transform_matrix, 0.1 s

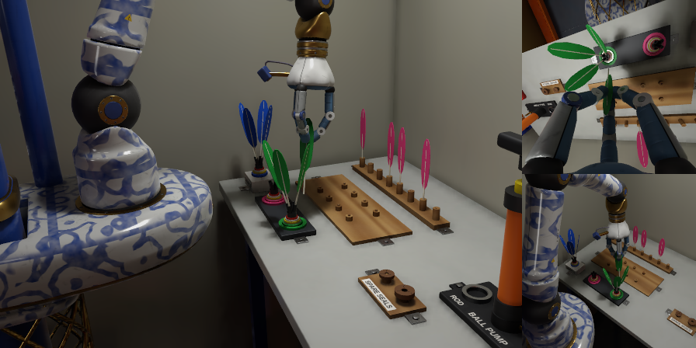R 426 -21 185, -16 -15 -97, 77 60 -22, 1, tips 0 -9 147, 6 4 147, -7 5 147. Base. Camera -19 -911 475, 34 88 -35, 92 -38 -6
matrix: -0.617 0.770 -0.164 0.426 0.787 0.598 -0.152 -0.021 -0.018 -0.223 -0.975 0.185; gripper: 0.001; thumb: 0.000 -0.009 0.147; index: 0.006 0.004 0.147; middle: -0.007 0.005 0.147
base: 0.000 0.000 0.000

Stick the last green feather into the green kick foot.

matrix: -0.616 0.770 -0.166 0.407 0.787 0.598 -0.151 -0.019 -0.017 -0.224 -0.975 0.181; gripper: 0.000; thumb: 0.000 -0.006 0.145; index: 0.003 0.002 0.145; middle: -0.004 0.003 0.144
